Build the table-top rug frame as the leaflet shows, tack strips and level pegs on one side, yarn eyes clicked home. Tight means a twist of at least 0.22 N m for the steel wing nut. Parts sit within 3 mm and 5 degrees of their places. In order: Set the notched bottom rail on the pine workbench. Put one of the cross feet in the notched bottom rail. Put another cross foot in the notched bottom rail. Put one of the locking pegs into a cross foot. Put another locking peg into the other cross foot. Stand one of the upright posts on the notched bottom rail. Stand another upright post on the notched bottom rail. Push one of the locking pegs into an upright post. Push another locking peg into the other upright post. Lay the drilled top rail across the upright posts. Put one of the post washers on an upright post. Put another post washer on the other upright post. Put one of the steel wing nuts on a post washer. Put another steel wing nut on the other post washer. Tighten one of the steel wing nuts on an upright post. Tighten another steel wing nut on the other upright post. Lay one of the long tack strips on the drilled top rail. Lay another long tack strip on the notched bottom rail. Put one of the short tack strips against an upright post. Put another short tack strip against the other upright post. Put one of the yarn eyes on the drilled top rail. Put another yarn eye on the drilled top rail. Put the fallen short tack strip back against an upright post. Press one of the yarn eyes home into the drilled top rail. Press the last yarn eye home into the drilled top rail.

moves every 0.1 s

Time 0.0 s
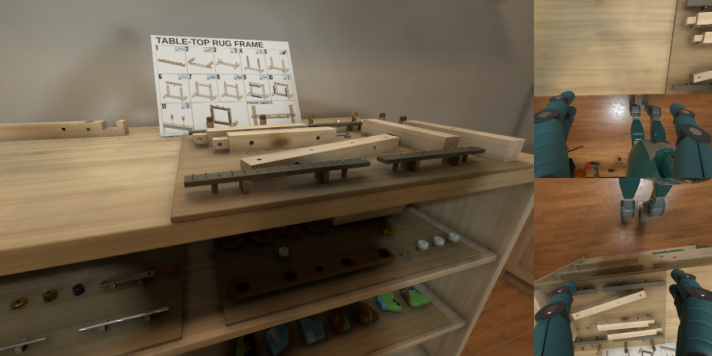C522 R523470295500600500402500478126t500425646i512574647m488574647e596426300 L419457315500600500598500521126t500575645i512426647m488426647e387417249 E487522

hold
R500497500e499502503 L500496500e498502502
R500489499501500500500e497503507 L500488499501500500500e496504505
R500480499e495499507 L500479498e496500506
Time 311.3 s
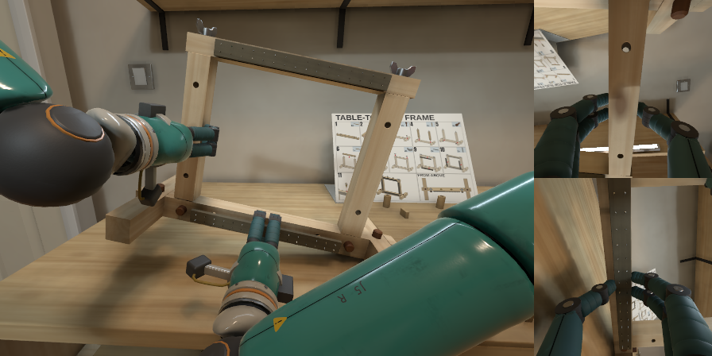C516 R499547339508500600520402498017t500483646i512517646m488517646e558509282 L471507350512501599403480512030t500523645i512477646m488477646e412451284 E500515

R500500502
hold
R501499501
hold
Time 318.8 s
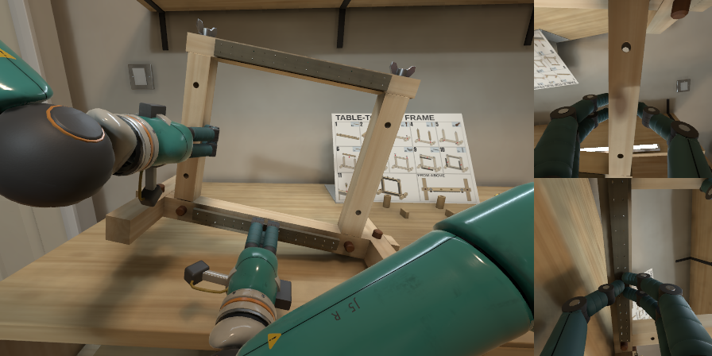C516 R499548339509496599519402494000t500493643i512507644m488506645e557511281 L471507350512501599403480512030t500523645i512477646m488477646e412452284 E500515

Rt500491503i500508503m500509502
R500499499t500492502i500507502
Rt500496501
Rt500503500i500497500m500497500
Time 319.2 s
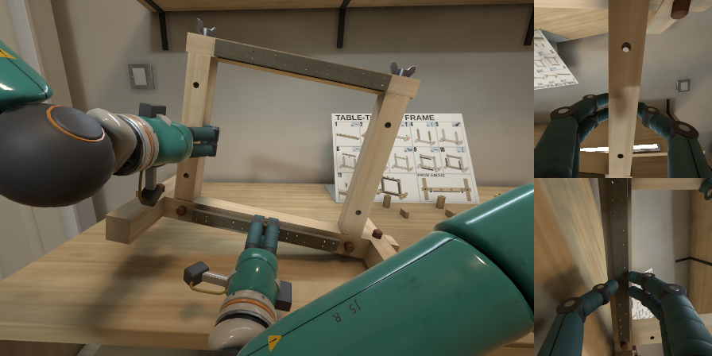C516 R499548338509496599519402494013t500484645i512514647m488514647e557511281 L471507350512501599403480512030t500523645i512477646m488477646e412452284 E500515

Rt500504499i500496499m500497499
R500500500t500503500i500496500m500497500
Rt500503499i500497499m500498499
Rt500507497i500494498m500495498
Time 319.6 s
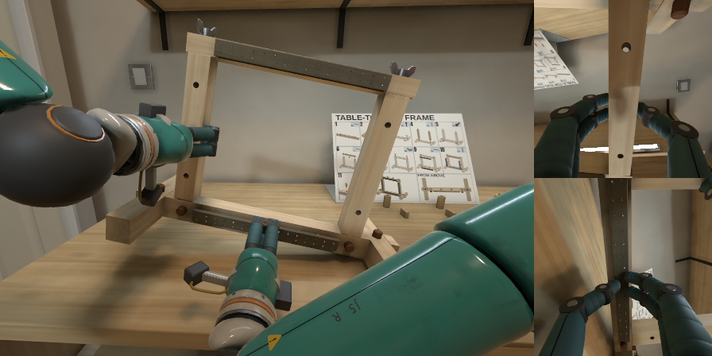C516 R499548338509496599519402494006t500488645i512511647m488511646e557511281 L471507350512501599403480512030t500523645i512477646m488477646e412452284 E500515

Rt500512495i500491496m500491497
Ri500491496m500492497
hold
hold
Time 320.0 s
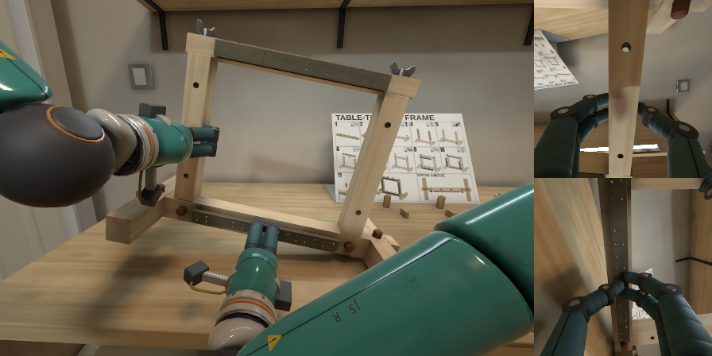C516 R499548338509496599519402494000t500492644i512510646m488505644e557511281 L471507350512501599403480512030t500523645i512477646m488477646e412452284 E500515

Rm500497499
Rt500507497
R500500501t500506497i500492497m500498499
R500500503
R500499503t500505498i500493497
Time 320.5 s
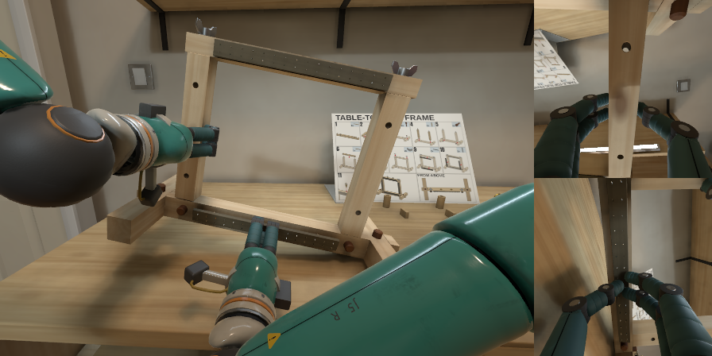C516 R499548339509496599519402494000t500492644i512510646m488505644e557511281 L471507350512501599403480512030t500524645i512477646m488477646e412452284 E500515

R500499503m500499500
R501500503
R501500503t500504498
R501500503t500503498i500493497
